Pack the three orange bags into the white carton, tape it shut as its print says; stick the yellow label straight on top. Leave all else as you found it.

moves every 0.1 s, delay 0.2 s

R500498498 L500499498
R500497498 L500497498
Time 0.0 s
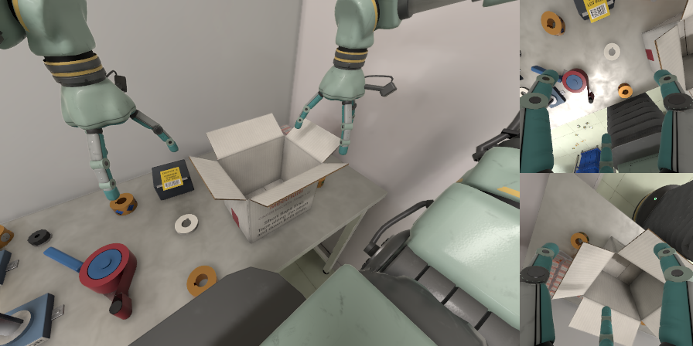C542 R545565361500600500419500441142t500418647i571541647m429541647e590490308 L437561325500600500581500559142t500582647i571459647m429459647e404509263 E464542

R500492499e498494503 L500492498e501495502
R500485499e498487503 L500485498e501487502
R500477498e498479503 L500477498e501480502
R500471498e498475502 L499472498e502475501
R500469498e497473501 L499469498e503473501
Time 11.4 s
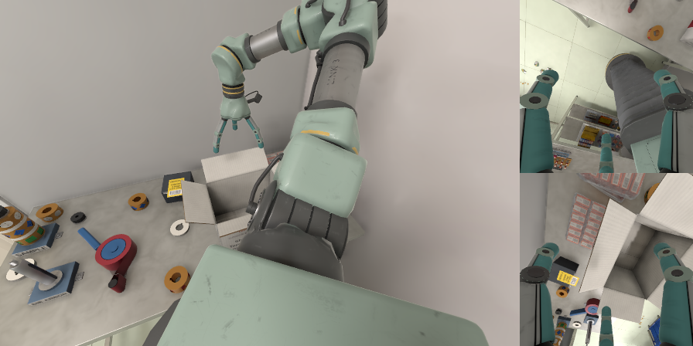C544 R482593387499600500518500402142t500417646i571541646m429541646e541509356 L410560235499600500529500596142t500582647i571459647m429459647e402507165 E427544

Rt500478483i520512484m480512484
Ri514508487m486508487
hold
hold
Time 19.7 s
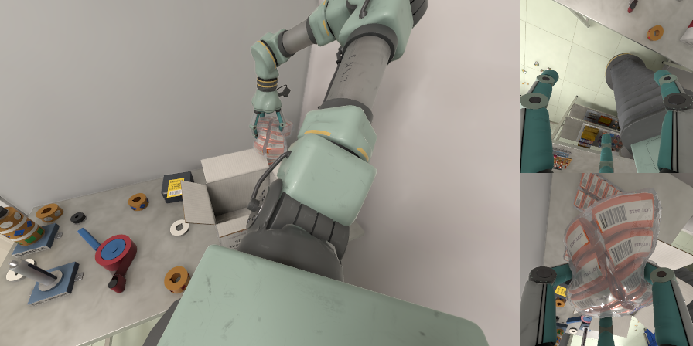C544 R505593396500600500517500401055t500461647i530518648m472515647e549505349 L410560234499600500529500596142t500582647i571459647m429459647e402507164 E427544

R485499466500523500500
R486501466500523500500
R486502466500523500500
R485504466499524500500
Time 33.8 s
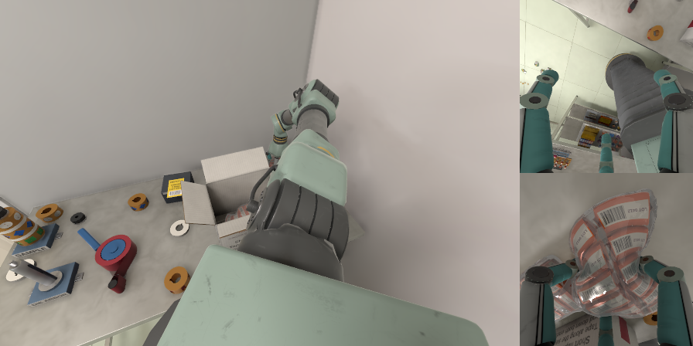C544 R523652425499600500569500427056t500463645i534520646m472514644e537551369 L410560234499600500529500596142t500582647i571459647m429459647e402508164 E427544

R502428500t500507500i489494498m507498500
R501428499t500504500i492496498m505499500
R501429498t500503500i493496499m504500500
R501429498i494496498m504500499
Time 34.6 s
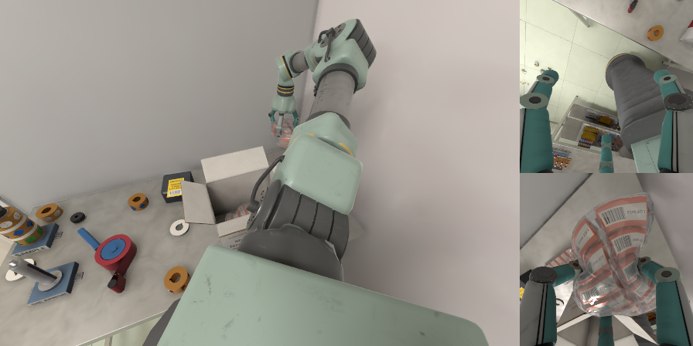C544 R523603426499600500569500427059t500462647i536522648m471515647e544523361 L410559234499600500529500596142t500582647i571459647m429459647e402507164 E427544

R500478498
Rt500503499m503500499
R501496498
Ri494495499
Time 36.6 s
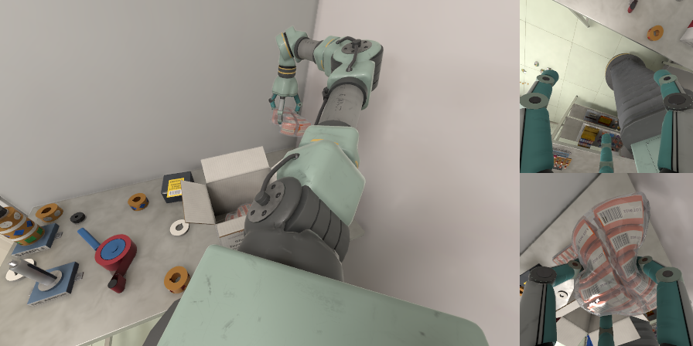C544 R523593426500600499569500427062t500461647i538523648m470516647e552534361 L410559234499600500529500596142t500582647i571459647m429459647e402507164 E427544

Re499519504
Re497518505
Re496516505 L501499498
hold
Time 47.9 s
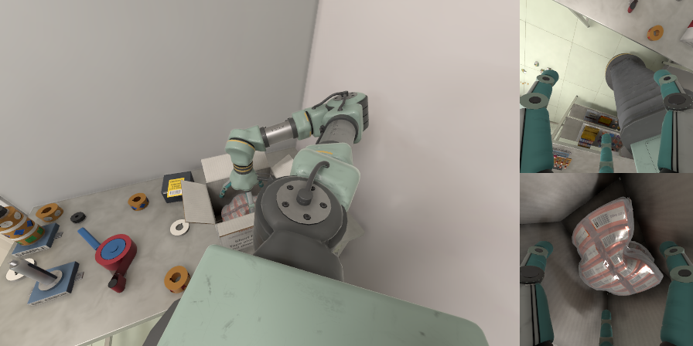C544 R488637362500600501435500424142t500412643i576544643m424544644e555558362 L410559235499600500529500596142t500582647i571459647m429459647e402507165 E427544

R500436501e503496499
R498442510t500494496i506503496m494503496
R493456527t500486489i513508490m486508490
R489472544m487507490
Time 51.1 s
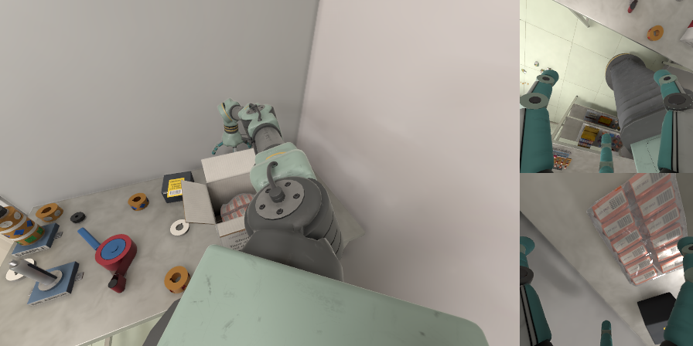C544 R471650432500600500432500427142t500397632i589552633m411552633e502570371 L411559234499600500529500596142t500582647i571459647m429459647e402507164 E427544

R512518470
R513521468
R512523470500499500500t500506505i497498502m504498503
R508524479t500514510i490494508m511494509
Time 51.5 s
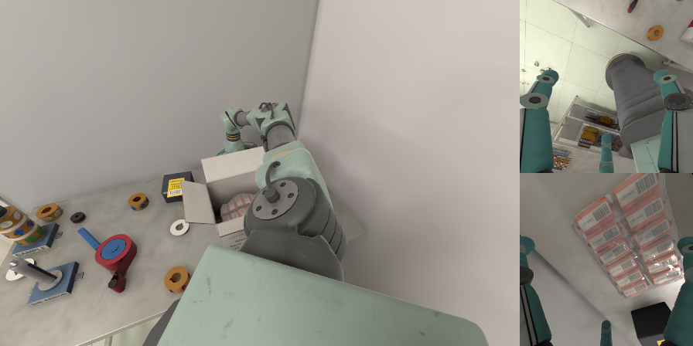C544 R475657423500600501433501426142t500397632i589552633m411552633e515568372 L411559234499600500529500596142t500582647i571459647m429459647e402507164 E427544

R504525488
R501523495t500512508i492495507m509495507
R501519498t500511506i488493508m512493507
R501512498i487493507m513492507
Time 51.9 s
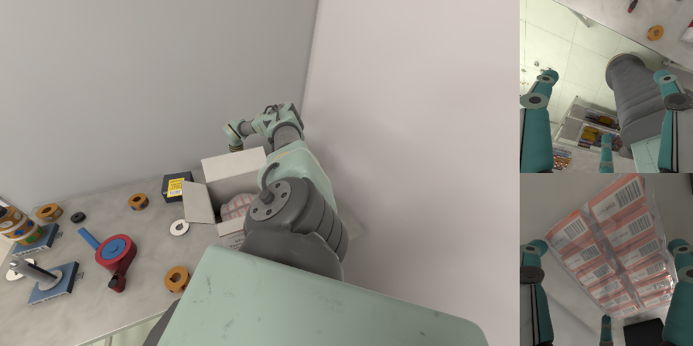C544 R477666418500600501433501426142t500409641i581547640m419547640e517571372 L411559234499600500529500596142t500582647i571459647m429459647e402507164 E427544

Rt500510504i486492506m513493506
Rt500509503i488493504
Ri491494503m509496503
Rt500507501i504502498
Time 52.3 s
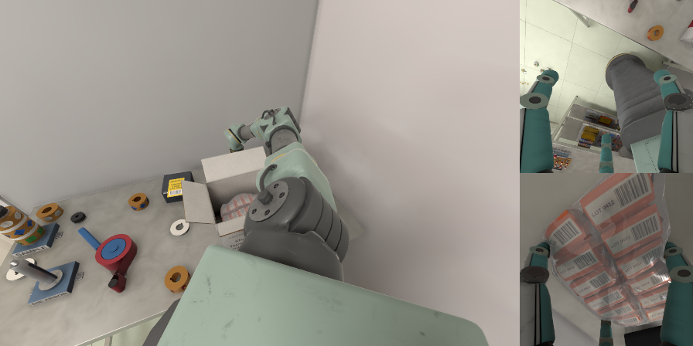C544 R477668418500600501433500426142t500416645i572542644m426542644e516573372 L411559235499600500529500596142t500582647i571459647m429459647e402507165 E427544

Rt500507501m513493502
Rt500508501m514492502
Rt500512502i503501499m514492502
Rt500512501m501500501
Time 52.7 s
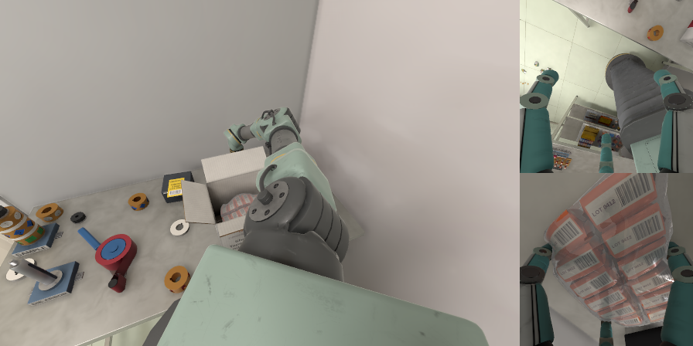C544 R477669418500600501433501426142t500421645i577545642m433538645e516573371 L411559235499600500529500596142t500582647i571459647m429459647e402507165 E427544

Rt500508502m504498502
R501499497499500500500t500508503i487492506m517490503
Rt500517504i474485509m533482502
Rt500526503i464479509m541477499
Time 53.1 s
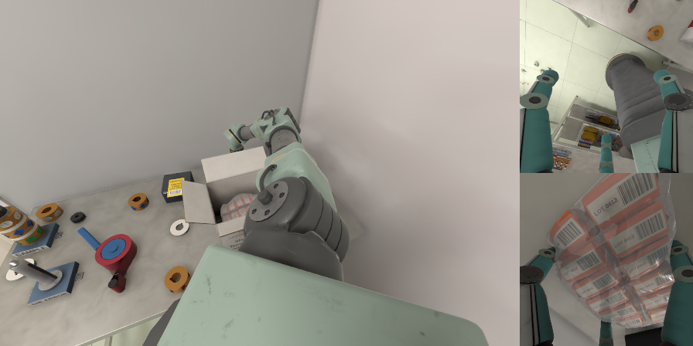C544 R477669418500600501433501426142t500427647i578545642m435537646e516573371 L411559234499600500529500596142t500582647i571459647m429459647e402507164 E427544

Rt500528500i465480507m537479496
Rt500525498i468482505m530484494
R501500499t500522496i470482501m525487492
Ri474485500m519491494
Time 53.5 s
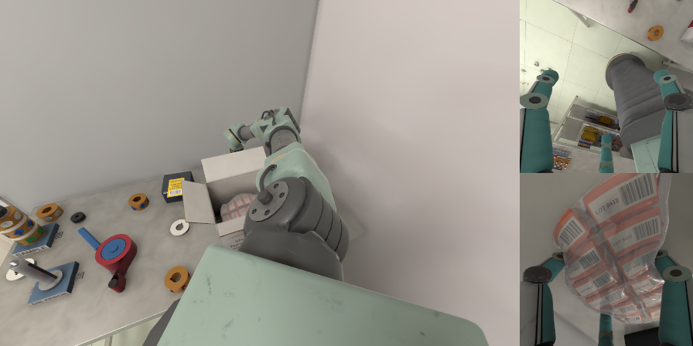C544 R477669418500600500433500426094t500444649i558533649m462520647e516573372 L411559235499600500529500596142t500582647i571459647m429459647e402507165 E427544

Rt500509498i484491499m509496497
Rt500504499i491495498m504500499
Rt500507499i491495497m506498499
Rt500505499i493496497m504499500
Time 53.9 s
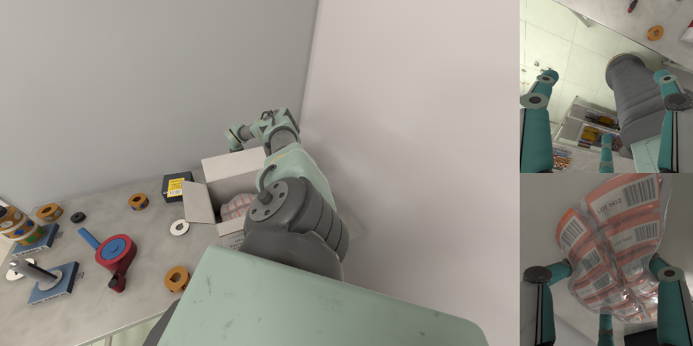C544 R477669418500600499433500426076t500454647i550529650m469516645e515573371 L411559235499600500529500596142t500582647i571459647m429459647e402507165 E427544

Rt500504499i494497498m503500500
R500497499t500506499i492496499m506498499
R500491499t500514498i480489499m516492496 L497499493
R500483500t500523495i468482495m526486490 L492499487
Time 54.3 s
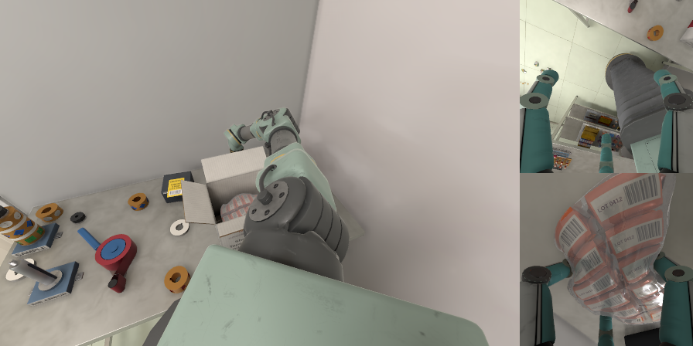C544 R477669418500600500433500426080t500454646i553530647m467518646e515573371 L411559234499600500529500596142t500582647i571459647m429459647e402507164 E427544

R499474504t500526493i464479493m529484487 L488499482
R497467510501500500500t500523493m526486488 L486499478
R493460519t500515496i480488495m517492494 L485499477
R489454527t500509499i488494498m510496499 L485499477
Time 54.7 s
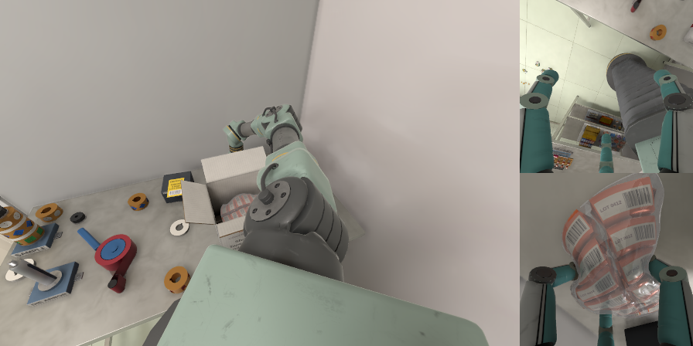C544 R476663419500600500433500426048t500468644i537521646m480510642e517570371 L407559229499600500529500596142t500582647i571459647m429459647e403508158 E427544

R487445527500499500500t500505501i493497499m505499501 L485500479
R486440521t500503500i495498499m504500500 L487500482500500501500
R489436509500498500500t500503500i496498499m504500500 L492499487
R492434498500497500500t500503500i496498499m504500500 L497499492
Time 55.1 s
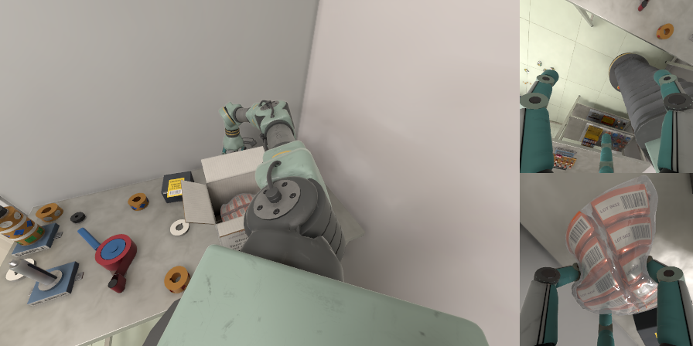C544 R472645429500600501434500425051t500469646i539522647m479510645e510566372 L401560223499600501529500596142t500582647i571459647m429459647e404509152 E427544

R494433490500497500500t500503500i496498500m503500500
R495433487500497500500t500502500i496498500m503500500
R494434487500497500500m502500499
R493434487500497500500i496497499
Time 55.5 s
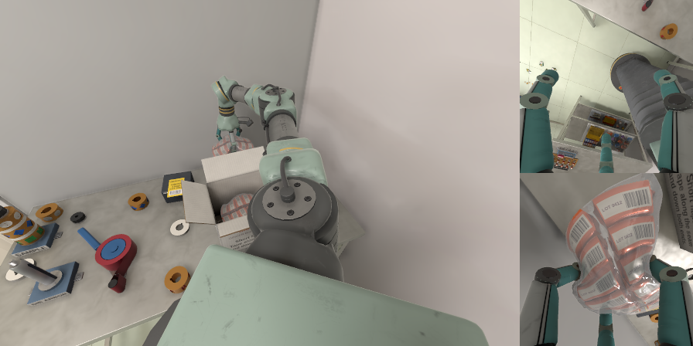C544 R469623428500600501437501423055t500467647i542525647m477512647e514557373 L400560221499600500529500596142t500582647i571459647m429459647e405509150 E427544

R491435484500496500500t500502499m502500499
R488437480499495500500i496497499
R482447470499492500500m502500500
R475458460499489500500
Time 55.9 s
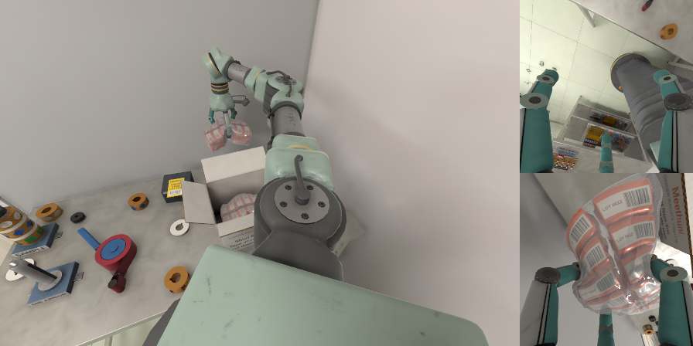C544 R466603424499600502440501420057t500467647i543525647m477512646e516553373 L400560221499600500529500596142t500582647i571459647m429459647e405509150 E427544

R470471453500487499500t500502500
R469480451500487499500
R474488459500489500500
R481492469499492500500
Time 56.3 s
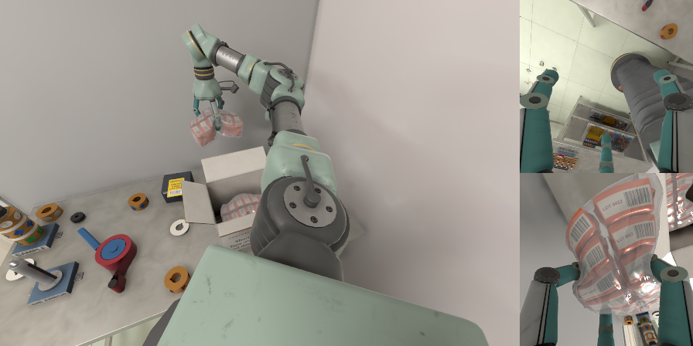C544 R455589409500600502453501412058t500466647i543525647m476512647e514548373 L400560221499600500529500596142t500582647i571459647m429459647e405509151 E427544

R491494482
hold
hold
R501497498
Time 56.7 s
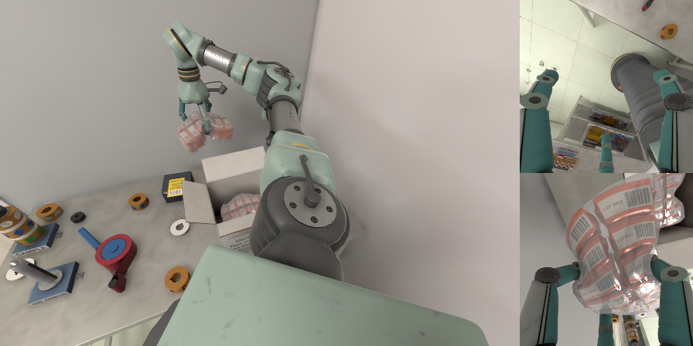C544 R450587401500600501459501409058t500466647i543525647m476512647e513548373 L400560221499600500529500596142t500582647i571459647m429459647e405509151 E427544

hold
hold
hold
hold
R500497498 L501499497
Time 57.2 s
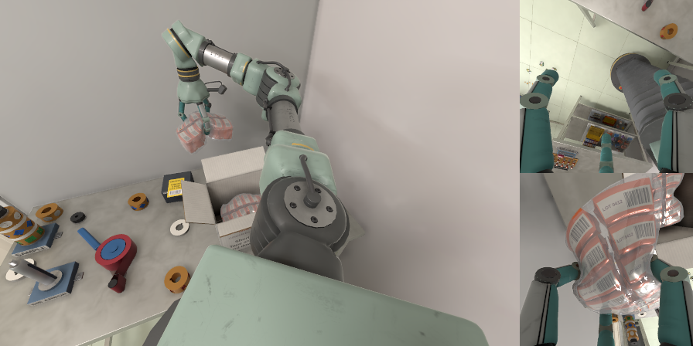C544 R450587401499600501459501409058t500466647i543525647m476512647e513548373 L400560221499600500529500596142t500582647i571459647m429459647e405509151 E427544

hold
hold
hold
hold
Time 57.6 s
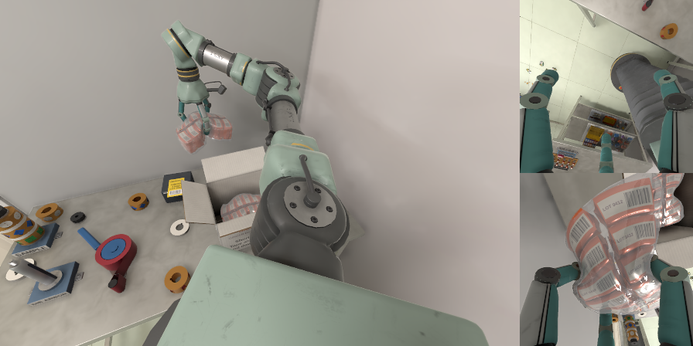C544 R450587401499600501459500409058t500466647i543525647m476512647e512548373 L400560221499600500529500596142t500582647i571459647m429459647e405509150 E427544

hold
B501501496
B502505487
B505509474
B507513462
R500496496 B509516452
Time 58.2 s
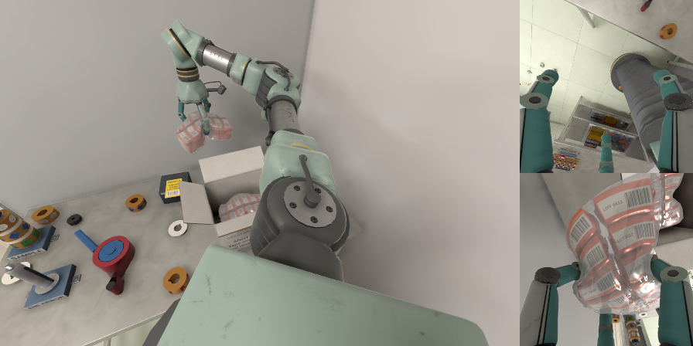C544 R449587401499600501459500409057t500466647i543525647m476512647e512548372 L400559221498600500529500596142t500582647i571459647m429459647e404509150 E427544

B511520443
B513522435
B514524428
B515525424
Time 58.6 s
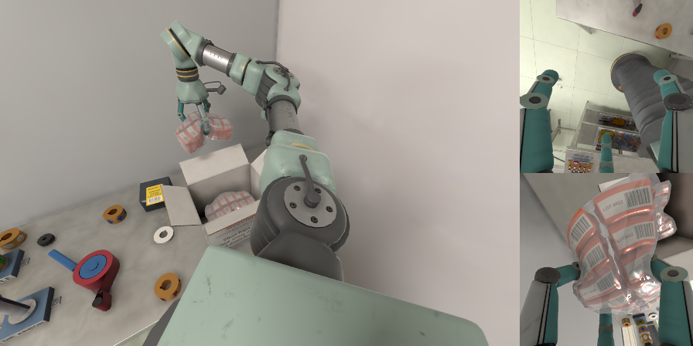C544 R449587401499600501459501409057t500466647i543525647m476512647e512548373 L400560221499600500529500596142t500582647i571459647m429459647e405510150 E427544

B516526422
B516526422
B515525424
B514524428
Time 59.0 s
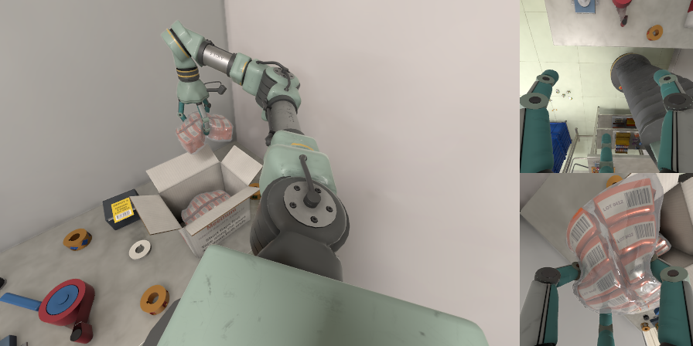C544 R450587401499600501459500409057t500466647i543525647m476512647e512548373 L400560221499600500529500596142t500582647i571459647m429459647e405509151 E427544

B513522434
B512520442
B510517451
B507513461
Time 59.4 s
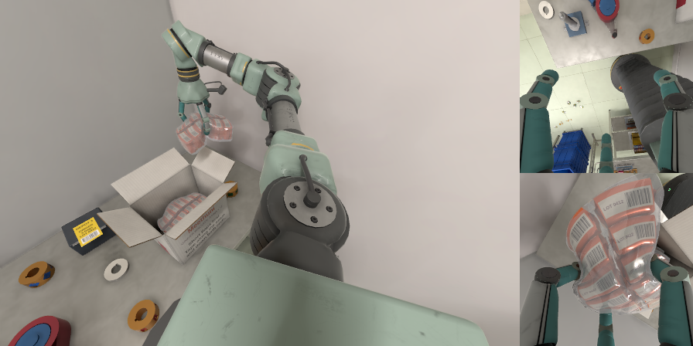C544 R450587401499600501459500409057t500466647i543525647m476512647e513548373 L400560221499600500529500596142t500582647i571459647m429459647e405509151 E427544

B505509472
B503505485
hold
hold
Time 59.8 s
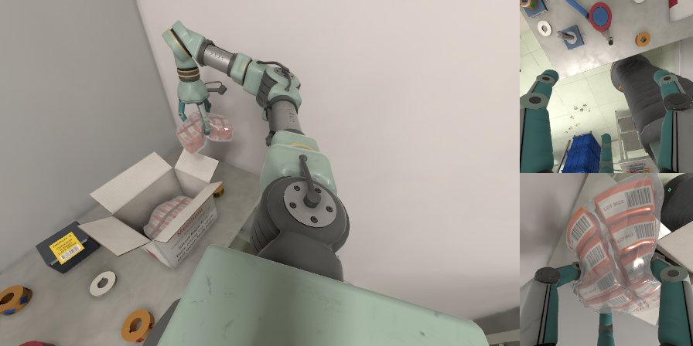C544 R450587401499600501459500409057t500466647i543525647m476512647e512548374 L400560221499600500529500596142t500582647i571459647m429459647e406509151 E427544

L501499498501500500500
hold
hold
hold
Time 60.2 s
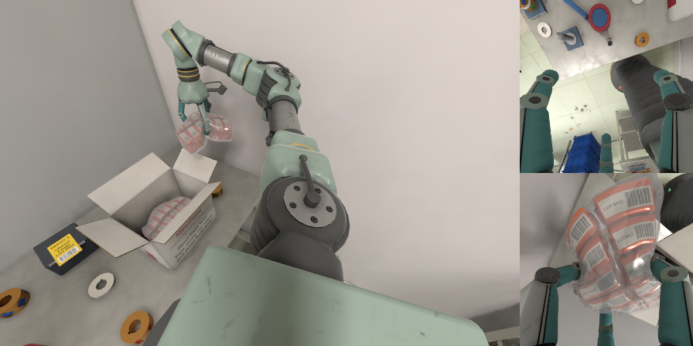C544 R450587401499600501459500409057t500466647i543525647m476512647e512548373 L400560221499600501529500596142t500582647i571459647m429459647e405510150 E427544

hold
hold
E507500
E530499
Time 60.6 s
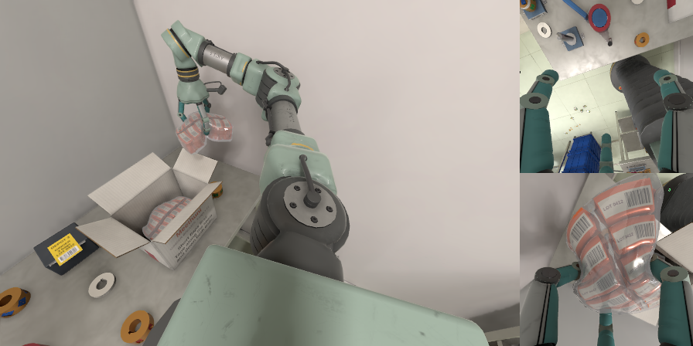C544 R450587401499600501459501409057t500466647i543525647m476512647e512548373 L400560221499600501529499596142t500582647i571459647m429459647e405510150 E427544

E562499
E591499
E603499
E595499
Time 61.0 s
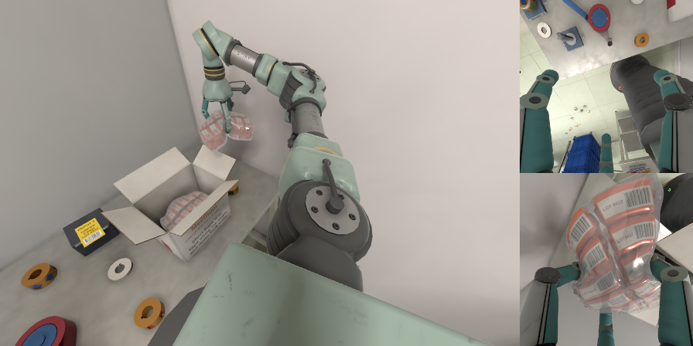C543 R486587408500600501441500419057t500466647i543525647m476512647e542548367 L400560241499600501548499588142t500582647i571459647m429459647e391510171 E438543

E567499
hold
hold
hold
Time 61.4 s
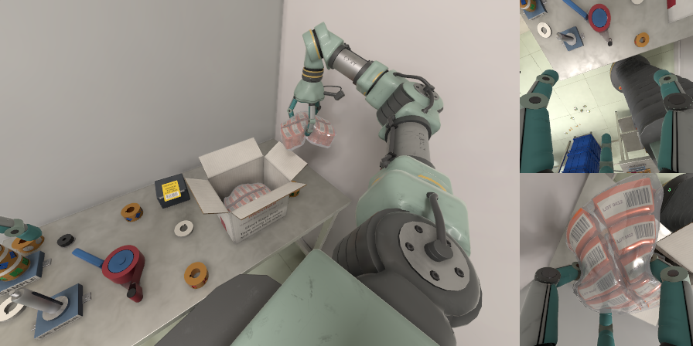C543 R545587402500600501418501443057t500466647i543525647m476512647e585548346 L410560273499600502574499567142t500582647i571459647m429459647e378510210 E458543

hold
hold
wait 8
R494498495500498500500
R486499491500496500500
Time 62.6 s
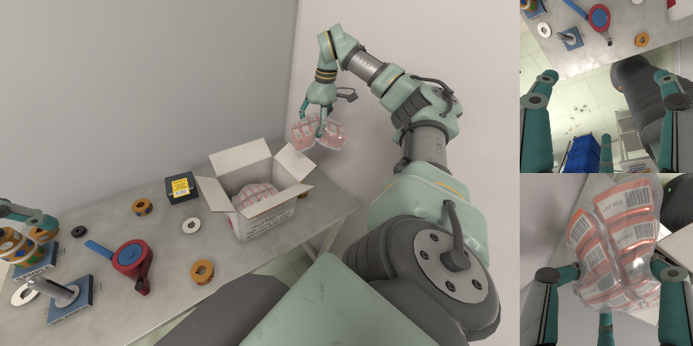C543 R548587401500600501417501445057t500466647i543525647m476512647e586548344 L411560275499600502575499566142t500582647i571459647m429459647e377510212 E459543

R472501484500493500500
R461503479499491500500
R452505475499488500500
R448506473499487500500
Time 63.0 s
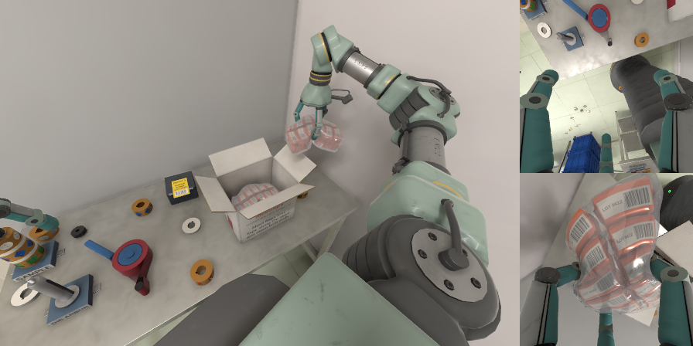C543 R540589397500600501421501439057t500466647i543525647m476512647e585549345 L410560275499600502575499566142t500582647i571459647m429459647e377510212 E459543

R447506472499487500500
R448506472499487500500
R448508472499487500500
R449510472500487500500
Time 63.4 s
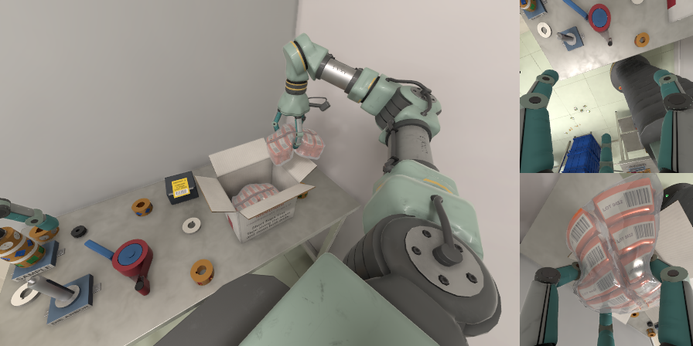C543 R521592388500600500432500427057t500466647i543525647m476512647e578550349 L411560275500600502575499566142t500582647i571459647m429459647e377510212 E459543

R451512473500487500500
R454512476499488501500
R464510481499491501500
R475507486499494500500
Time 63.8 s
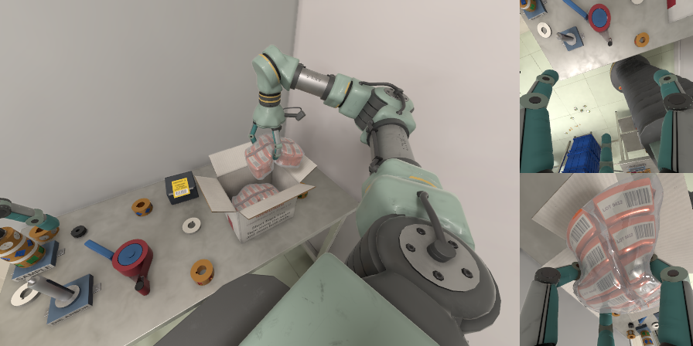C543 R503597380500600500445500417057t500466647i543525647m476512647e567552354 L411560275500600502575499566142t500582647i571459647m429459647e378510212 E459543

R487502491500496500500
R495499495
hold
hold
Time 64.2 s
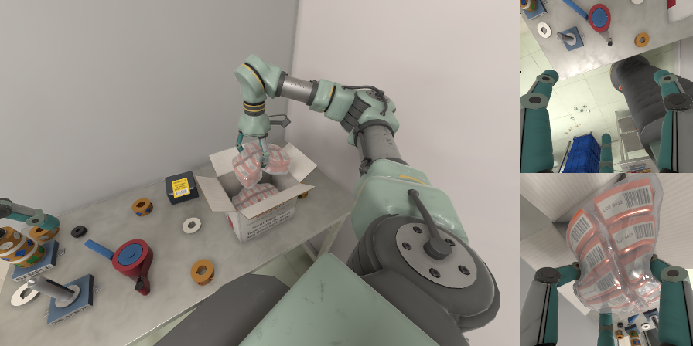C543 R497600376500600500450500413057t500466647i543525647m476512647e563554355 L411560275500600502575499566142t500582647i571459647m429459647e378510212 E459543

hold
hold
hold
hold
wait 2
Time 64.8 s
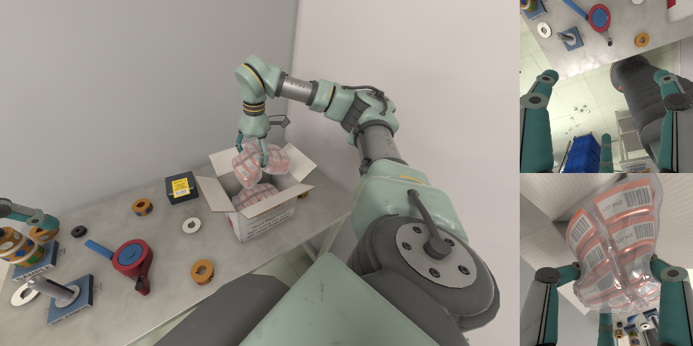C543 R497600377500600500450500413057t500466647i543525647m476512647e563554355 L411560275499600502575499566142t500582647i571459647m429459647e378510212 E459543

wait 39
R500505498
R500514498
R500529498
R500539499
R501546499
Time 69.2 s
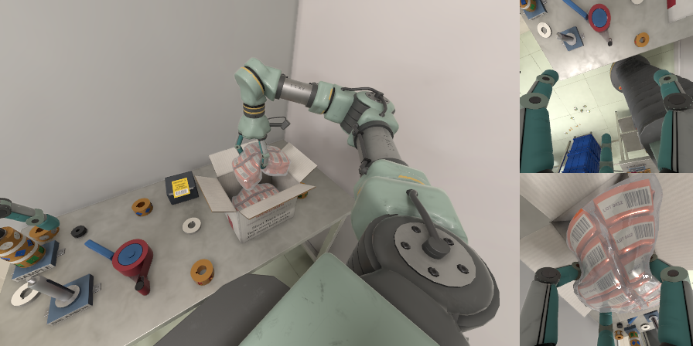C543 R497603377500600500450500413057t500466647i543525647m476512647e563557355 L411560275500600502575499566142t500582647i571459647m429459647e378510212 E459543

R501547498500501500500
R500546498
R500544498
R500537498
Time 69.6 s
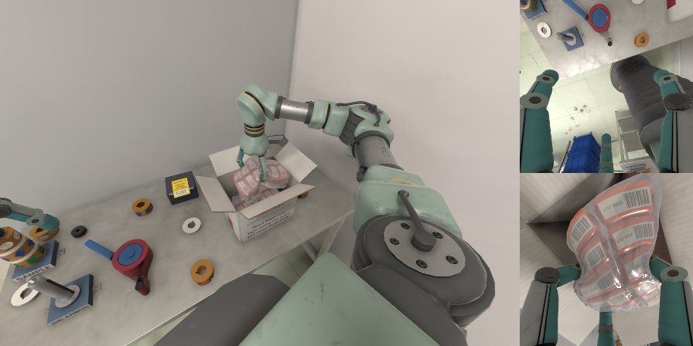C543 R497620377500600500450500414057t500466647i543525647m476512647e564565354 L411560275500600502575499566142t500582647i571459647m429459647e378510212 E459543

R500528498
R499520498
R500517498t500501500i496498500m501501500
R500510498t500485503i508504500m486510503
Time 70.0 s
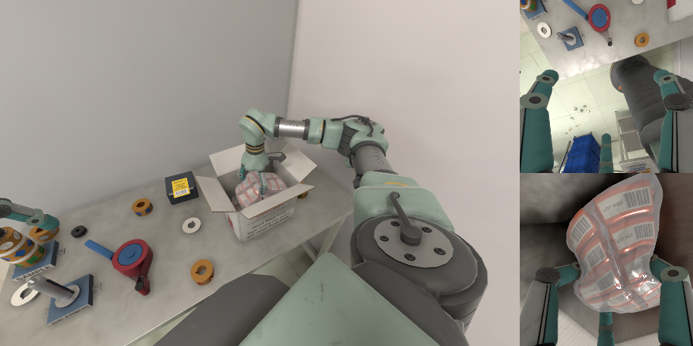C543 R497634377500600500449500414057t500466647i543525647m476512647e564571353 L411560275499600502575499566142t500582647i571459647m429459647e378510212 E459543

Rt500456499i528516496m458526499
Rt500441490i540522488m443534489
Rt500451485i535520487m447531482
Rt500473487m462523478
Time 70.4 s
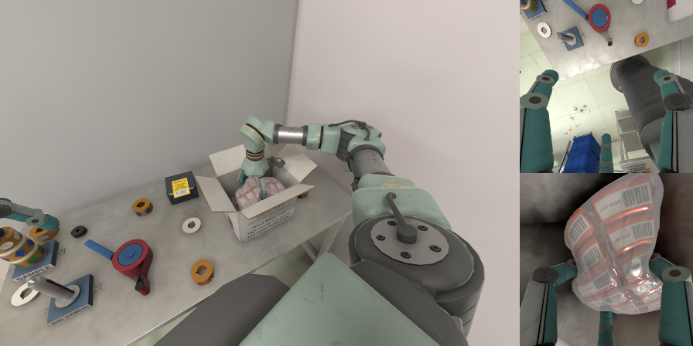C543 R497638377500600500449500414106t500439650i558534647m453526650e563573353 L411560275499600502575499566142t500582647i571459647m429459647e378510212 E459543

R500499499m486509491
Rm498501499
Ri503502498m501499501
Ri503502498m502499501
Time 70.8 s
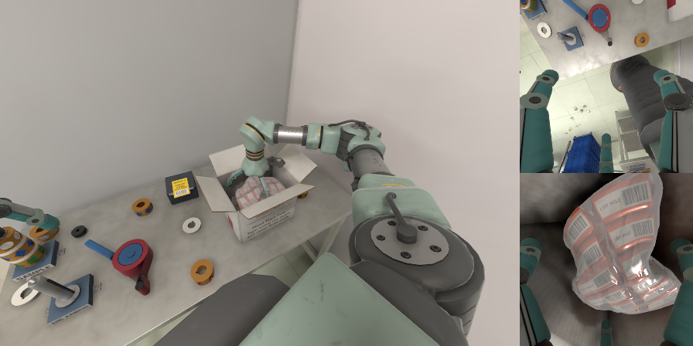C543 R497638377500600500449500414142t500401635i584549636m412551634e563573353 L411560275500600502575499566142t500582647i571459647m429459647e378510212 E459543

Ri504502498
hold
Ri504502497
Ri505503496
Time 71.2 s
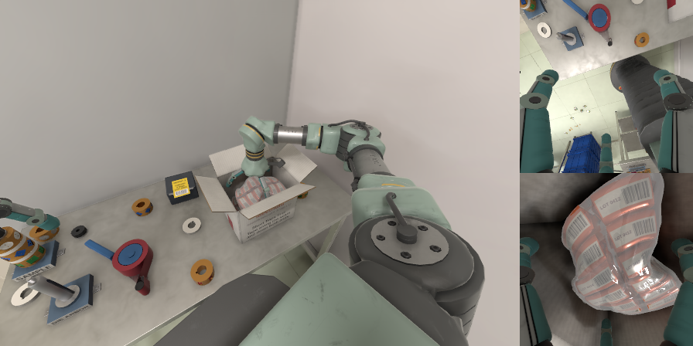C543 R497638377500600500449500414142t500400635i585549636m413550635e563573353 L411560275500600502575499566142t500582647i571459647m429459647e378510212 E459543

hold
hold
Ri506503496
Ri506503495
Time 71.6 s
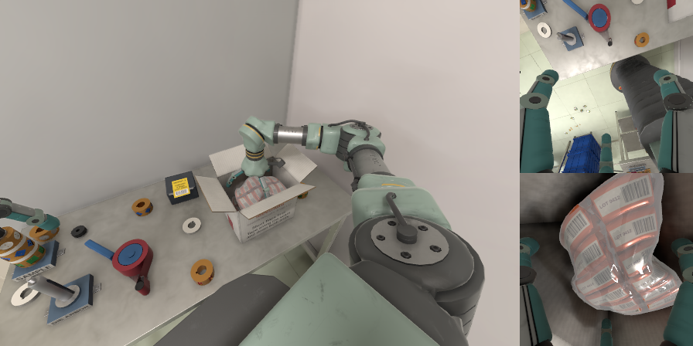C543 R497638377500600500449500414142t500400635i585549636m414550635e563573353 L411560275500600502575499566142t500582647i571459647m429459647e378510212 E459543

hold
R498498496
R495498495i507504495
R492498494
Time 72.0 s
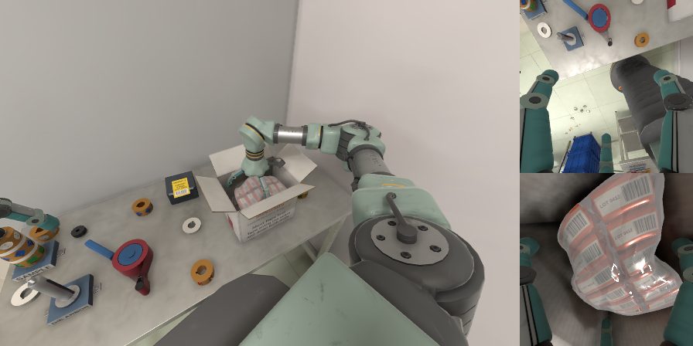C543 R497638377500600500449500414142t500400635i585549636m414550635e563573353 L411560275500600502575499566142t500582647i571459647m429459647e378510212 E459543

R490498494i506505495
R490498494
R490498494i505505495
R491499494
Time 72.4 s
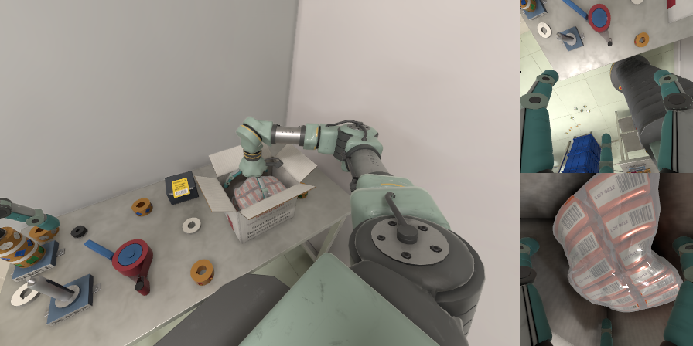C543 R494638376500600500450500414142t500400635i587549635m414550635e561573354 L411560275499600502575499566142t500582647i571459647m429459647e378510212 E459543

R491499494i504505496
R490499493501503500500
R488498493501505500500i503504496
R485498490500508500500i502503497
